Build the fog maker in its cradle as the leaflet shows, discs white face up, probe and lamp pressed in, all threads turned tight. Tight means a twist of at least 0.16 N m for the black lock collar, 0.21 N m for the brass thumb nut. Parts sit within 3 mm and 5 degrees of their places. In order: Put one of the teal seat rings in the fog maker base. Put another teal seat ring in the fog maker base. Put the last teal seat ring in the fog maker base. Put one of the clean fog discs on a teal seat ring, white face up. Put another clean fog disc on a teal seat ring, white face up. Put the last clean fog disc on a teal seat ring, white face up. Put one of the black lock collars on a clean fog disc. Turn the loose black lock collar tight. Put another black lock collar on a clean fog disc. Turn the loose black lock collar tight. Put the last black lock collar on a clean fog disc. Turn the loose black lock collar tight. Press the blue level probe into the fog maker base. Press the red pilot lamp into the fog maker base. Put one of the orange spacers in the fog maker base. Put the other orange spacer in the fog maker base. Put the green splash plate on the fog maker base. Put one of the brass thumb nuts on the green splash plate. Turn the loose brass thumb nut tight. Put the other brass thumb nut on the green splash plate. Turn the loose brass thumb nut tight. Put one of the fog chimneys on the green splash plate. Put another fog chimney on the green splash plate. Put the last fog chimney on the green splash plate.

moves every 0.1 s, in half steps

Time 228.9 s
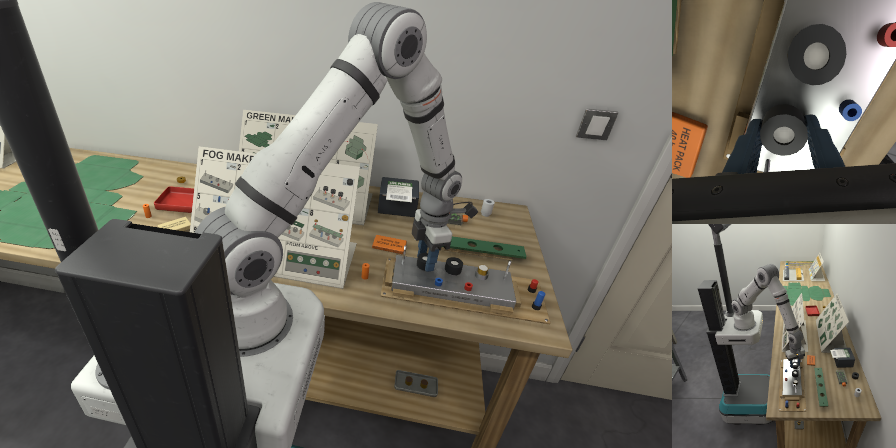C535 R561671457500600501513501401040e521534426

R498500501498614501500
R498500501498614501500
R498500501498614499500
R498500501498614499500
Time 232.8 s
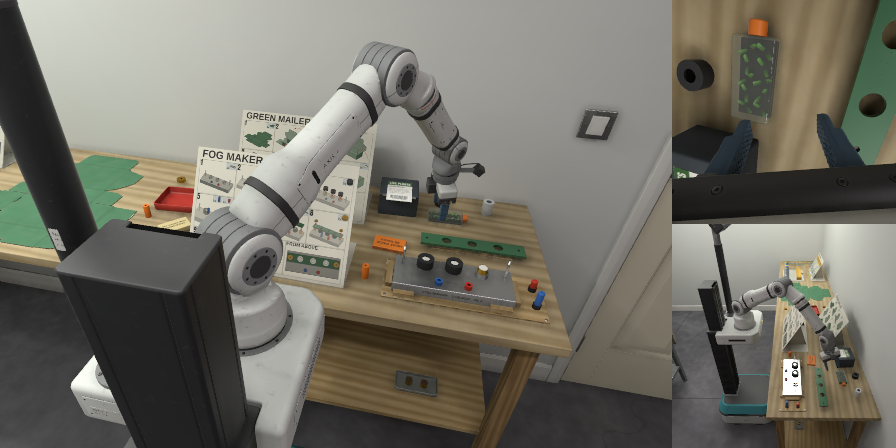C535 R581666515511596526515525404062e523552445

R535508600502392462500
R536510602502396462500
R537508606502404462500
R535508598501420466500
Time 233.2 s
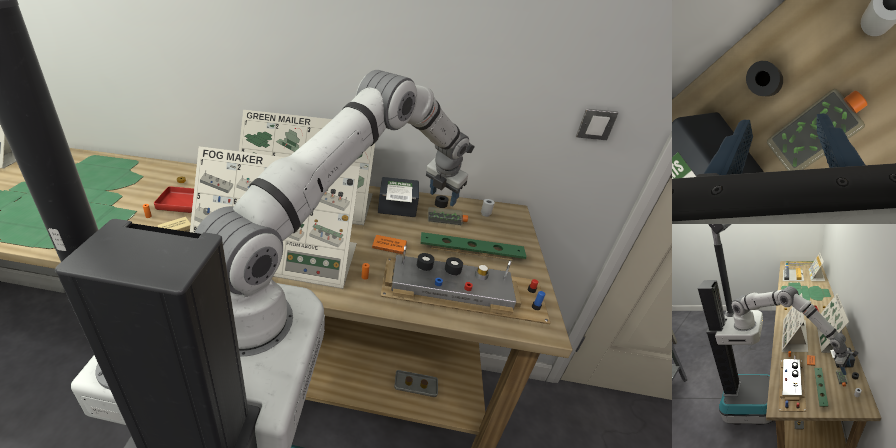C535 R587667533513593534572515432062e526566453

R528508583500438471500
R522508560500456479500
R515508537500472485500
R508506521500486492500
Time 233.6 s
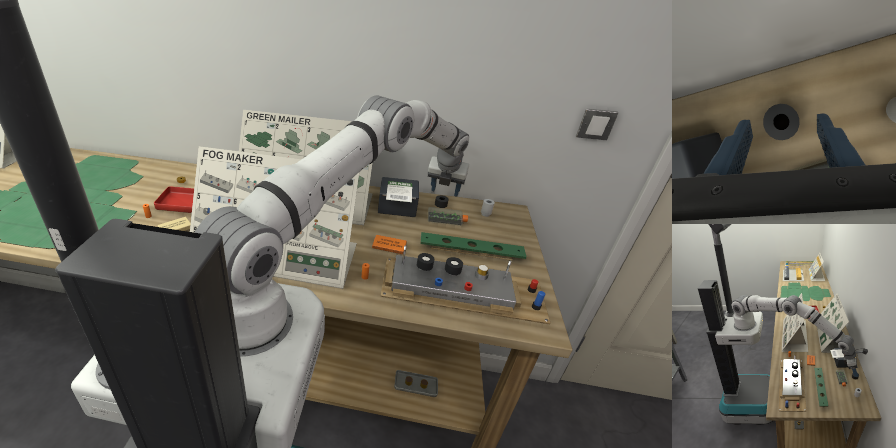C535 R592669546515591539592501461062e527580458

hold
hold
R499500498
hold
R500502500
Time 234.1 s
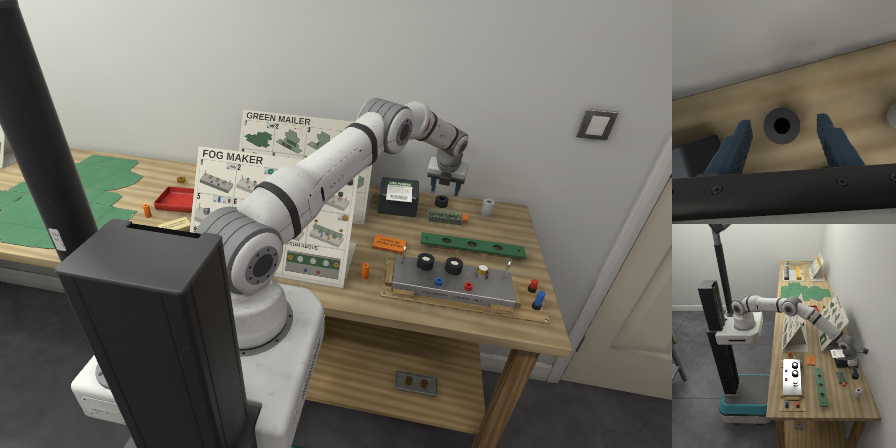C535 R592670548516591539593500463062e527581459

R499512502
R497526503
R497540503
R497546503
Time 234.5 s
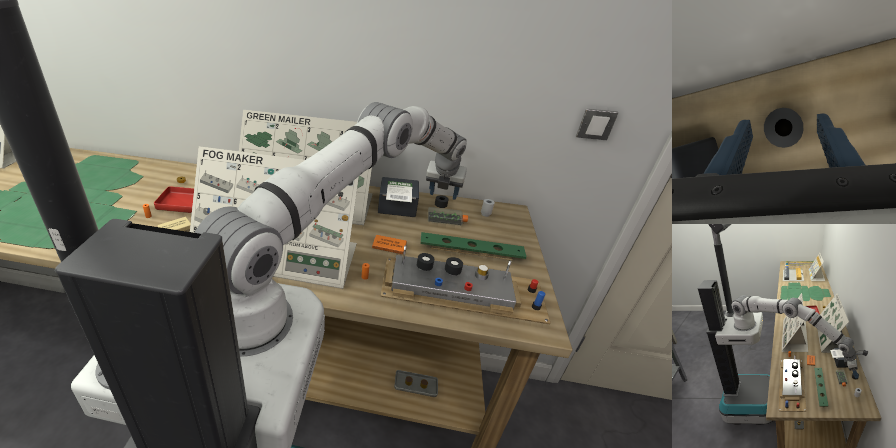C535 R592673548516591539593500463062e527585459

R498540501502500499500
R498530501
R500514500
hold
